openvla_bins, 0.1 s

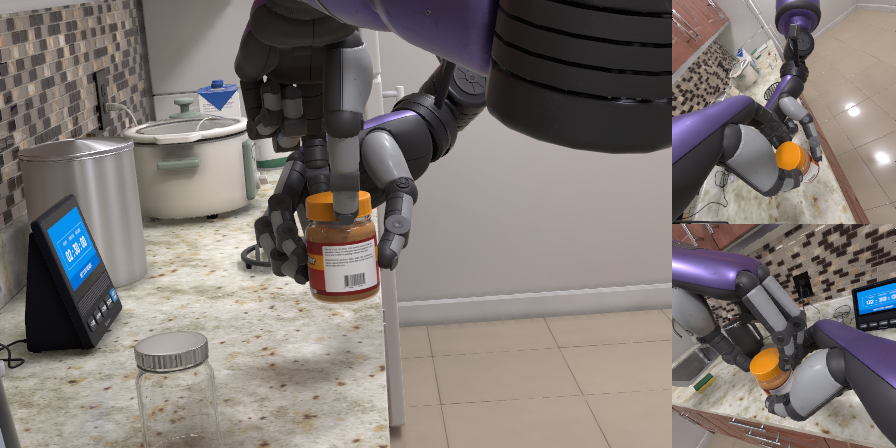R 7 33 1259, 0 72 -70, -100 6 6, 68, tips 28 34 218, 41 128 219, 11 128 219, -18 75 98, -39 74 89. L 2 -35 1232, 7 97 22, 11 21 -97, 63, tips 29 -36 218, 41 -126 220, 11 -126 219, -18 -75 98, -39 -74 89. Camera 476, -8 -97 -22

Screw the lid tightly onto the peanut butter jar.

128 128 128 128 128 128 82 128 128 128 128 128 128 128 128 128 128 128 128 128 128 128 128 128 128 129 149 132 74 127 127 127 128 128 128 128 128 128 128 128 128 128 128 128
